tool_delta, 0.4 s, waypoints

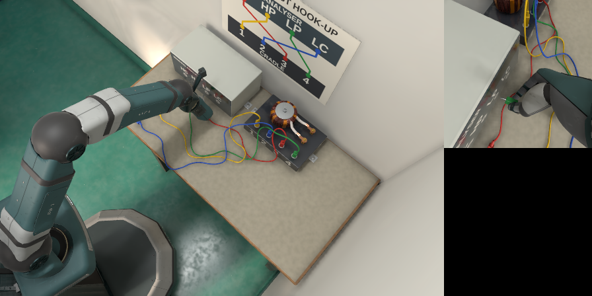R -91 1043 550, -19 72 67, 56 63 -53, 2, tips 15 34 125, 16 58 126, 7 44 65. Camera 1087, -1 94 35, 100 2 0

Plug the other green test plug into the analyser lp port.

R506498502499499506498t500509497i501493498m500500501
